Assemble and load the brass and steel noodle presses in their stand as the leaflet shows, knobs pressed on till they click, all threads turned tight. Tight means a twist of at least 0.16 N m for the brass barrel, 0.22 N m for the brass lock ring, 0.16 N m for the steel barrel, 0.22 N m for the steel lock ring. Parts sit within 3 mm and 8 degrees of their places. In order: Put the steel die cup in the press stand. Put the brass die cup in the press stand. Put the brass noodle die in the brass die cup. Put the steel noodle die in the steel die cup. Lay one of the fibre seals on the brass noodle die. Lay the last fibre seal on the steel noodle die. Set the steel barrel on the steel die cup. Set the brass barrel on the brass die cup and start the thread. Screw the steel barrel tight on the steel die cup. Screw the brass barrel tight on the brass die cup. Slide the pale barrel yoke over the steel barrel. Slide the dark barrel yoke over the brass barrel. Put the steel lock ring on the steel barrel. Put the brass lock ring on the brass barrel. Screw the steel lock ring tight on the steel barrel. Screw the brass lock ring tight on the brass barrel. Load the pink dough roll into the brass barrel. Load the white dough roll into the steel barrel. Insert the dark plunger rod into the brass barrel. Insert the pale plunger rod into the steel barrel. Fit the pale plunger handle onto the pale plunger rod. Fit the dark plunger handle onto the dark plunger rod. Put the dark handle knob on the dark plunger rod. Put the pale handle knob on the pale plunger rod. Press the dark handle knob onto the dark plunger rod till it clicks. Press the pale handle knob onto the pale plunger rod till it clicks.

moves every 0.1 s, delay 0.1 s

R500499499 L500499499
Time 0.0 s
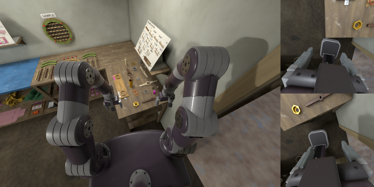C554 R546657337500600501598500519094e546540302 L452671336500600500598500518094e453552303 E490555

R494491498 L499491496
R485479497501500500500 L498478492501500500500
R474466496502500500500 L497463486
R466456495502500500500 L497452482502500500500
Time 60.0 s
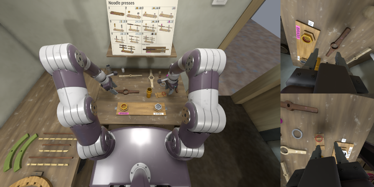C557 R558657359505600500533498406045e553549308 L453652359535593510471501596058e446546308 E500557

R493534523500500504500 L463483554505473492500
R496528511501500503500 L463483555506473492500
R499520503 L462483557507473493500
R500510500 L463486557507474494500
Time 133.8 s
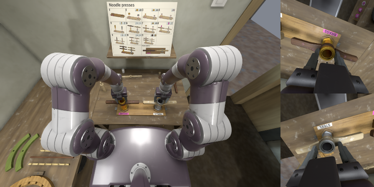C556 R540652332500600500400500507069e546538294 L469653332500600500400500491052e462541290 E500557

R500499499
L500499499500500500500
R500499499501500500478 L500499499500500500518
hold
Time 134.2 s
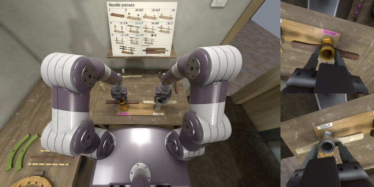C556 R540652332500600500400500507069e546538294 L469653332500600500400500495053e462541290 E500557

R500499499500500500500
hold
R500499499500504500500 L500500500500496500500
R500499499500523500494 L500500499500477500500
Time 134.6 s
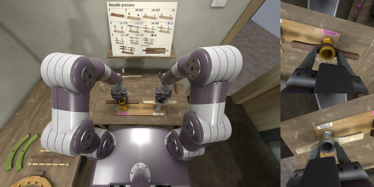C556 R540652332500600500400500507052e546538294 L469652332500600500400500495070e462541290 E500557

R500499499500544500500 L500499499500456500500
R500499499500554499500 L499499499500446500500
R499499499500557499500 L499499499500444500500
R499500499500557499500 L500500499500443500500
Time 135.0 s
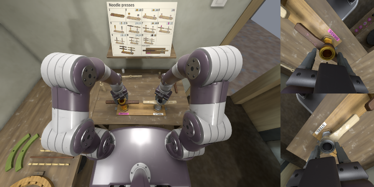C556 R540652332500600500425500566052e546538294 L469653332500600500424500436070e462541290 E500557

R500500499500555500500 L500499499500444500500
R500500499501556500500 L500499499500444500500
R499500499500557500500 L500499500500444500500
R499500500500557499500 L500500500500444501500
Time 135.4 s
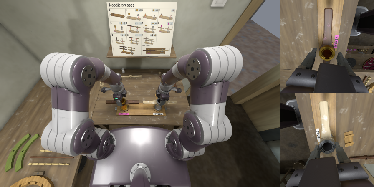C556 R540652332500600500498500600052e546538294 L469653332500600500497500400070e462541290 E500557

R499500500500556499500 L500500500500444501500
R499500500501556500500 L500499499500443500500
R500500500501555500500 L500499499500444499500
R500500500500557500500 L500499499500444500500
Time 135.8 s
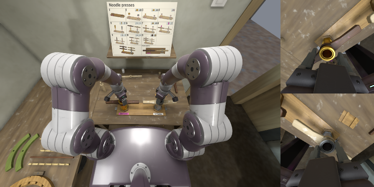C556 R540652332500600500573500568052e546538294 L469653333500600500572500431070e462541290 E500557

R500500500500556499500 L500500500500444500500
R500500500500556499500 L500500500500444500500
R500500500501556500500 L500499499500444500500
R500500500501557500500 L500499499500444500500
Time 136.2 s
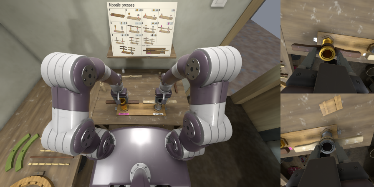C556 R540652332500600499600500492052e546539294 L469653333500600500600500507070e462541290 E500557

R500500500501556500500 L500499499500444500500
R500500500500556500500 L500499500500443500500
R500500500500556500500 L500500500500444500500
R500500500500557499500 L500500499500444500500
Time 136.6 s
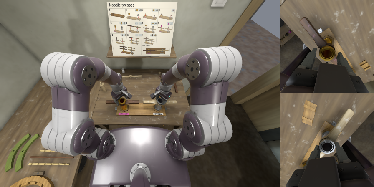C556 R540652332500600500561500421052e546539294 L469652333500600500562500579070e462541290 E500557

R500500500501556499500 L500499499500444500500
R500500499501556499500 L501499499500444500500
R501500499501557500500 L501499499500444500500
R501500499501556500500 L500499499500444500500
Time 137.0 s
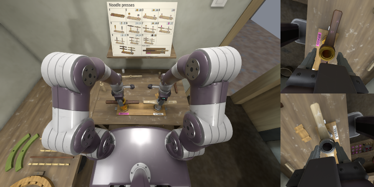C556 R540652332500600500481500402052e546539294 L469653333500600499483501599070e462541290 E500557

R501500499500556499500 L500499499501444500500
R500500500500554499500 L500500499501445500500
R500500499500549499500 L500500499500450500500
R500500499500531500500 L500499499500469500500
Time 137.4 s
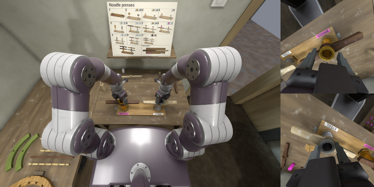C556 R540652332500600500416500446052e546539294 L469653332500600500416500555070e462541290 E500557

R501499499500511500500 L501499500500489500500
hold
L500499499
R500499499500500500518 L500499499500501500478
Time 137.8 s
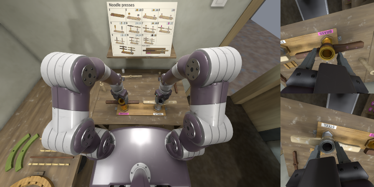C556 R540652332500600500407500462052e546539294 L469653333500600500408500538070e462541290 E500557

hold
hold
hold
R500500499501496500500 L500499499500504500500
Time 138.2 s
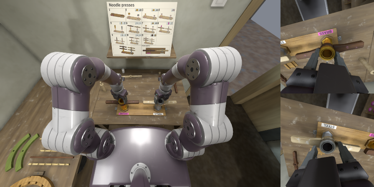C556 R540652332500600500407500462070e546539294 L469653333500600500408500539051e462541290 E500557

R500500499501477500500 L500499499500523500495
R500499499500456500500 L500499499500544500500
R500499499500446500500 L499499499500554500500
R500499499500444500500 L499500499500556500500
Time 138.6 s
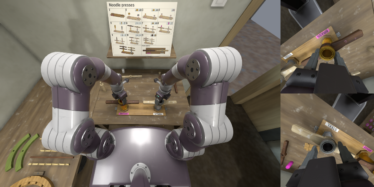C556 R540652332500600500432500427070e546539293 L469653332500600500433500574051e462541290 E500557

R500499499500444500500 L500500499501556500500
R499499499499443500500 L500499499501556500500
R500500499499444501500 L500499500500556500500
R500500499500444501500 L500500500500556500500
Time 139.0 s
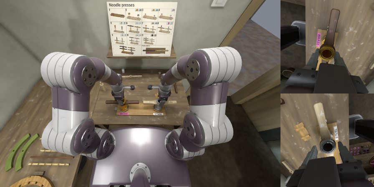C556 R540652332500600500509500400070e546539293 L469653332500600500510500600051e462541290 E500557

R500499499500444501500 L500500499500557500500
R500499499500444500500 L500500499500556499500
R500500500500444500500 L500500500500555500500
R500500499500444500500 L500500500500556500500
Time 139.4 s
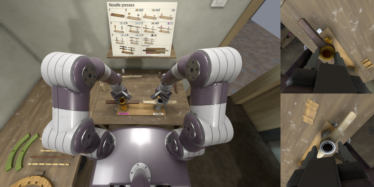C556 R540652332500600500580500440070e546539293 L469653332500600500580500559051e462541290 E500557

R500499499500444500500 L500500499500557500500
R500499499500443500500 L500500499500557500500
R500499500499444501500 L500500499500556500500
R500499500499444501500 L500500500500556500500
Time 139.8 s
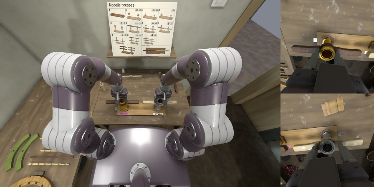C556 R540652332500600500598500520070e546539293 L469653332500600500598500479051e462541290 E500557

R500499499500444500500 L500500500500556500500
R500499499501444500500 L500500499500556499500
R500499499500444500500e499499502 L500500499500556499500
R500500499500444500500 L500500499500556500500e500500499
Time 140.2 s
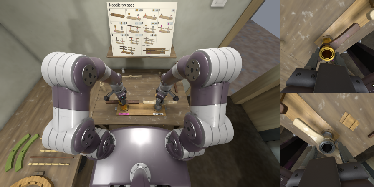C556 R540652332500600500551500586070e546539293 L469653333500600500551500414051e462541291 E500557

R500500500500444501500e500500502 L500500499500556500500
R500499499500444501500 L500500499500556500500
R500499499500444500500 L500500500500556500500
R500500499500444500500 L500500500500556500500
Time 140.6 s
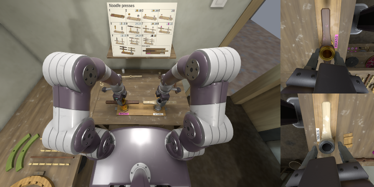C556 R540653332500600500470500596070e546539294 L469654332500600500470500405051e462541291 E500557

R500499500500444500500 L500499499501556500500
R500499500500444501500 L500499499501556500500
R500499499500446501500 L500500500500555500500
R500499499500452500500 L500500500500549500500
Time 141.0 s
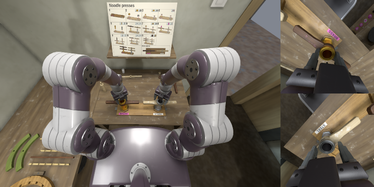C556 R540653332500600499409500542070e546539294 L469654332500600500409500459051e463541291 E500557

R500499499500470500500 L500499500500530499500
R500500499500489500500 L500499500500511499500
hold
L500500499501500500500
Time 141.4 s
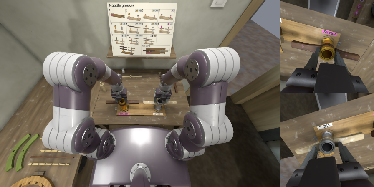C556 R540653332500600500400500507070e546539294 L469654332500600499400500494051e462541291 E500557

hold
hold
R500499500500500500477 L500499500500500500519
hold
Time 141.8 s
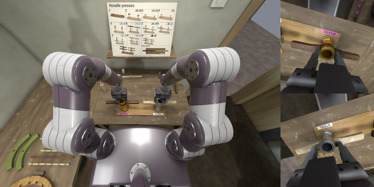C556 R540653332500600500400500507070e546539294 L469654332500600500400500494051e462541291 E500557

hold
hold
R500499499501504500500 L500500498500496500500
R500499499501523500494 L500500499500477500500
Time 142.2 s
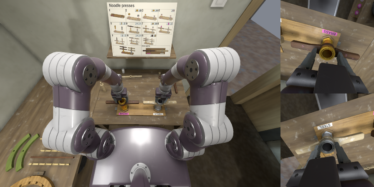C556 R540653332500600500400500508052e546539294 L469654333500600500400500494070e462541291 E500557

R500499499500544500500 L500499499500456500500
R500499499500554500500 L500499499500446500500
R499500499500555500500 L500499499500444500500
R499500499500557499500 L499499499500443500500
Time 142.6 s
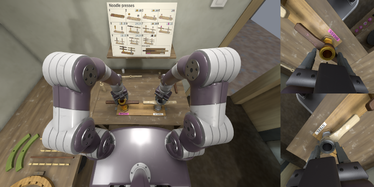C556 R540653332500600500424500565051e546539294 L469654332500600500423500436070e462541291 E500557

R499500500500557499500 L499499499500443500500
R500500500501556500500 L500500499500444500500e500502498
R500500500501556500500e500499501 L500500499500444500500
R500500500501556499500 L500499499499444500500e500502500
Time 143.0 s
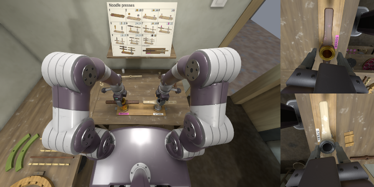C556 R540653332500600500498500600051e546539294 L469653333500600500498500400070e462541291 E500557

R500500500500556499500e500499502 L500499500499444500500
R500500500500557500500 L500500500500444500500
R500500500501556500500 L500499500500444500500
R500500500501556500500 L500500499500444500500e500502498
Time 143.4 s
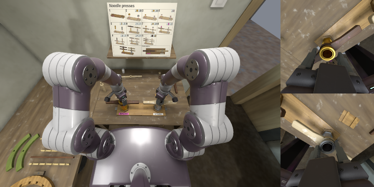C556 R540653332500600500573500568051e546539294 L469654333500600500572500431070e462541291 E500557

R500500500500556499500e500499502 L500499500500444500500e500502496
R500500500500556499500 L501499499500444500500
R500500500500556499500 L500499500500444500500
R500500500501557500500 L500500499500444500500
